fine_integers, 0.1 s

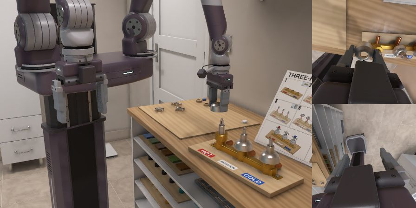R 358 -206 260, 0 0 -100, 0 -100 0, 94. L 315 349 153, -1 1 -100, 96 -26 -2, 57. Base. Camera 1013 -526 491, -74 61 -29, 64 77 -1
35843,-20622,26010,31391,-1,-30,9400,31496,34931,15293,-24844,-18958,63,5739,0,0,0

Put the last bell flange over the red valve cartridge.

35839,-20640,26004,31402,0,-31,9400,34811,32251,16204,-25234,-18590,106,4739,-11,0,-1
